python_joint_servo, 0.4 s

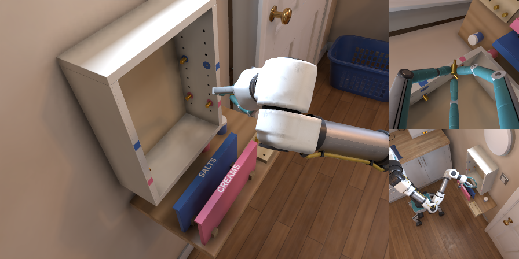R joints 25 37 -29 114 0 -92 -70, 655 -395 281, 65 -42 -64, 5 85 -52, 15, tips 0 -12 200, 9 6 199, -16 9 200. Torso joints 434. Base. Camera 326 82 759, 49 -49 -72, -77 -62 -10
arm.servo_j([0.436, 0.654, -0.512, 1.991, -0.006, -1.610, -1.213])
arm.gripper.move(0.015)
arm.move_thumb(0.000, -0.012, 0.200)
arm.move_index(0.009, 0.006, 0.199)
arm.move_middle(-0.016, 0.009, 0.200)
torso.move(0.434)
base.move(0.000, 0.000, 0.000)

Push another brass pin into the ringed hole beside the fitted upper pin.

arm.servo_j([0.665, 0.548, -0.885, 1.718, -0.387, -1.651, -1.305])
arm.gripper.move(0.000)
arm.move_thumb(0.000, -0.006, 0.198)
arm.move_index(0.003, -0.002, 0.196)
arm.move_middle(-0.016, 0.010, 0.200)
